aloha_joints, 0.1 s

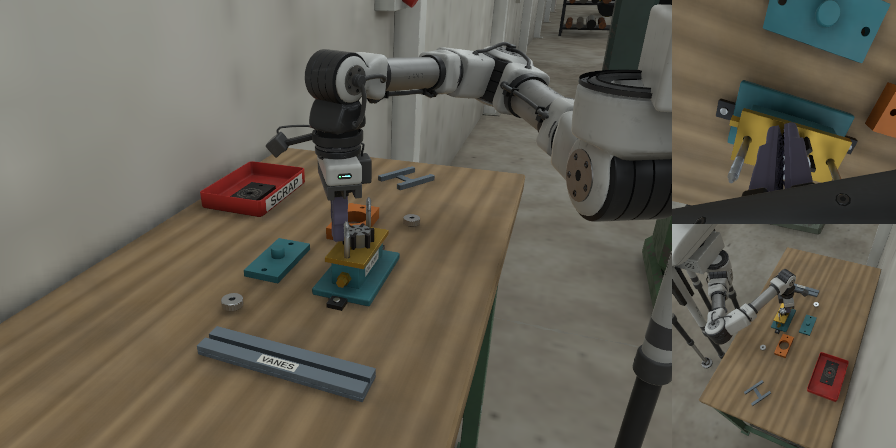R joints 65 96 -77 130 -77 96 -144, 595 6 961, 0 0 -100, 51 -86 0, 4. Torso joints 612. Base. Camera 321 667 1316, 35 -83 -43, -92 -38 -2
[1.131, 1.672, -1.339, 2.273, -1.340, 1.679, -2.512, 0.03, 0.612, 0.000, 0.000, 0.000]

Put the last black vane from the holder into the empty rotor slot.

[1.127, 1.675, -1.341, 2.270, -1.338, 1.682, -2.512, 0.13, 0.612, 0.000, 0.000, 0.000]
